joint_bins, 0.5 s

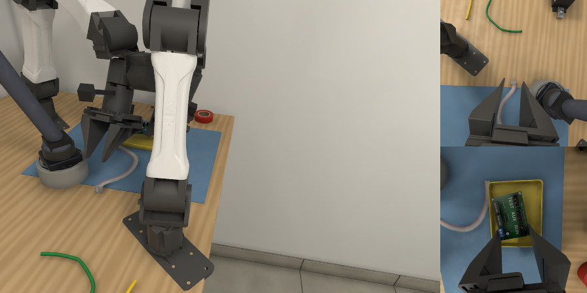R joints 44 20 105 56 70 89, 236 9 42, -24 24 -94, 70 71 0, 54. L joints 77 17 99 54 63 110, 33 -109 102, -42 -25 -87, -50 87 -1, 34. Camera -154 -595 450, 63 56 -54, 70 -70 10

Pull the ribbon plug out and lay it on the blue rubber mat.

130 134 142 109 126 139 168 128 128 128 128 128 128 115
